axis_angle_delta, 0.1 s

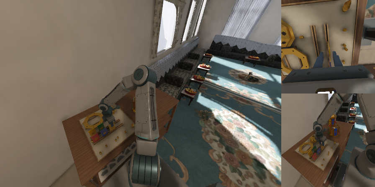R 482 -14 120, 0 0 -100, -100 0 0, 30. Base. Camera -13 122 795, 58 -54 -61, -68 -74 1

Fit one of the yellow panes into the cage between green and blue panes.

position: 0.0 0.0 -1.4
base: 0.0 0.0 0.0
